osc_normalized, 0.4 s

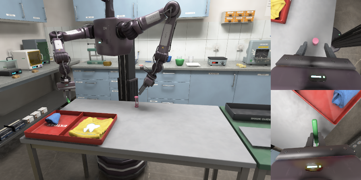R 474 -10 87, 5 3 -100, 95 -31 4, 15. L 112 341 120, 34 -47 -82, -81 -58 0, 60. Base. Camera 975 1063 509, -71 -63 -32, -66 75 -2

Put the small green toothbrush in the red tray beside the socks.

[0.120, 0.237, -0.007, -0.004, -0.055, 0.422, 0.80, 0.000, 0.000, 0.000, 0.000, 0.000, 0.000, -0.10, 0.000, 0.000, 0.000]
